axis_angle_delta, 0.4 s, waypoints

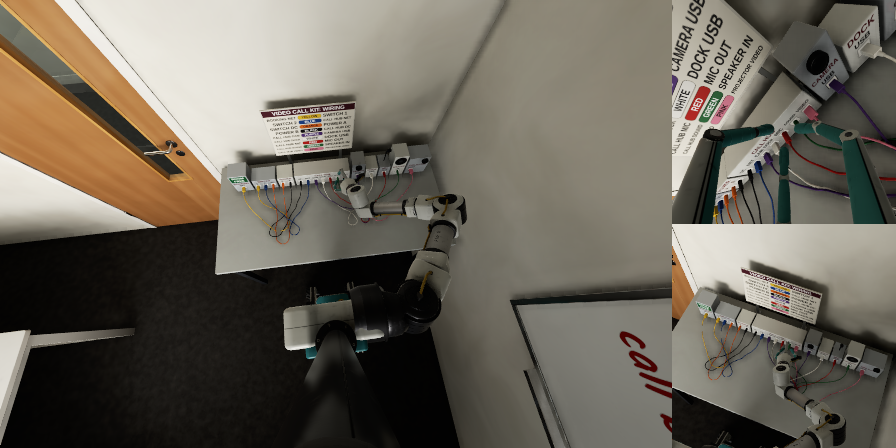R 702 -119 130, 74 16 -65, -63 -15 -76, 35, tips 0 -24 199, 22 12 200, -21 12 200. Base. Camera 33 -17 1203, 36 -4 -93, -13 -99 0

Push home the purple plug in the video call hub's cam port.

position: -0.4 9.7 -3.0; rotation: 0.11 -0.74 -0.67 17.2; gripper: 1.7; thumb: 0.0 1.0 -0.2; index: -1.3 -0.7 -0.3; middle: 1.2 -0.7 -0.4
base: 0.0 0.0 0.0
